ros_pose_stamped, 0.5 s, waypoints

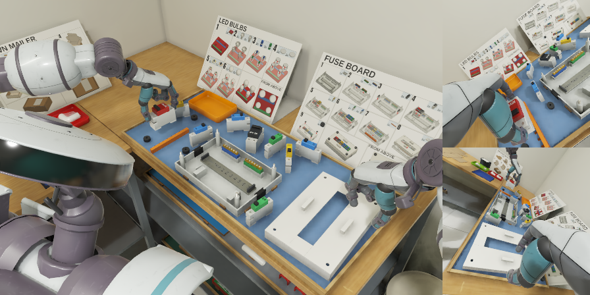R 565 -408 161, -1 0 -100, 57 82 0, 30, tips 21 23 153, 22 93 155, 9 54 92. L 727 265 149, 0 1 -100, -91 42 1, 51, tips 21 -10 153, 21 -106 154, 9 -56 78. Camera -44 -398 824, 66 38 -65, 46 -89 -6
right_pose: {position: {x: 0.5646, y: -0.4081, z: 0.1614}, orientation: {x: -0.299, y: -0.954, z: 0.001, w: 0.004}}
right_gripper: {position: 0.0295}
right_thumb: {thumb_x: 0.0214, thumb_y: 0.0232, thumb_z: 0.1529}
right_index: {index_x: 0.0216, index_y: 0.0925, index_z: 0.1546}
right_middle: {middle_x: 0.0086, middle_y: 0.0538, middle_z: 0.0922}
left_pose: {position: {x: 0.7266, y: 0.2648, z: 0.1491}, orientation: {x: -0.537, y: 0.844, z: 0.005, w: 0.003}}
left_gripper: {position: 0.0508}
left_thumb: {thumb_x: 0.0214, thumb_y: -0.0099, thumb_z: 0.1533}
left_index: {index_x: 0.0212, index_y: -0.1060, index_z: 0.1545}
left_middle: {middle_x: 0.0086, middle_y: -0.0562, middle_z: 0.0783}

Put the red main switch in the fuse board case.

right_pose: {position: {x: 0.5643, y: -0.4081, z: 0.1614}, orientation: {x: -0.299, y: -0.954, z: 0.001, w: 0.004}}
right_gripper: {position: 0.0294}
right_thumb: {thumb_x: 0.0214, thumb_y: 0.0228, thumb_z: 0.1529}
right_index: {index_x: 0.0218, index_y: 0.0930, index_z: 0.1544}
right_middle: {middle_x: 0.0085, middle_y: 0.0540, middle_z: 0.0925}
left_pose: {position: {x: 0.6929, y: 0.0828, z: 0.1324}, orientation: {x: -0.579, y: 0.815, z: 0.009, w: 0.004}}
left_gripper: {position: 0.0357}
left_thumb: {thumb_x: 0.0227, thumb_y: -0.0346, thumb_z: 0.1512}
left_index: {index_x: 0.0236, index_y: -0.0821, index_z: 0.1525}
left_middle: {middle_x: 0.0087, middle_y: -0.0562, middle_z: 0.0782}
